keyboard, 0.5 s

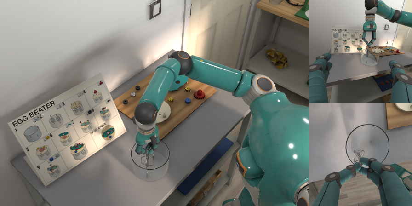R -26 995 716, 1 99 10, 78 -8 63, 0, tips 0 -6 144, 12 7 146, -12 3 144. L 65 973 425, -48 7 87, 88 0 48, 126, tips 0 75 145, 12 -74 147, -12 -74 147. Base. Camera 1170, 0 72 70, 100 0 0

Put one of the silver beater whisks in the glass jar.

R> f20 thumb 0 -1 2 index 0 0 -1
